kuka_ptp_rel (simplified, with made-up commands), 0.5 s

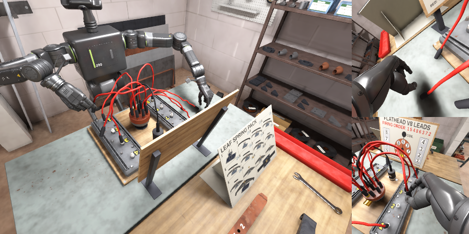R joints 94 76 -77 123 91 -59 55, 416 -216 281, -5 48 -88, 100 8 -1, 2, tips 16 35 123, 16 60 124, 7 45 63, -10 43 56, -22 42 51. L joints 87 61 -101 83 72 -41 33, 574 383 78, 0 -4 -100, -100 0 0, 16, tips 15 -25 124, 15 -68 125, 7 -43 70, -10 -41 62, -21 -39 55. Torso joints 324. Base. Camera 1071 -338 764, -52 51 -68, 66 75 5

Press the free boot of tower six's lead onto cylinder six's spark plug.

R: PTP_REL {A1 -15.01, A2 0.03, A3 -9.89, A4 -0.18, A5 -4.41, A6 27.15, A7 -4.86}
R: GRIP(0.0)
L: PTP_REL {A1 -4.60, A2 -11.47, A3 3.94, A4 -12.61, A5 12.78, A6 3.32, A7 -10.59}
L: GRIP(16.7)
L: SET_index({index_x 0.3, index_y -1.3, index_z -0.1})
L: SET_middle({middle_x 0.1, middle_y 0.3, middle_z 1.7})
L: SET_ring({ring_x 0.1, ring_y 0.1, ring_z 2.8})
L: SET_little({little_x -0.3, little_y 0.3, little_z 2.0})
SET_torso({t1 2.6})
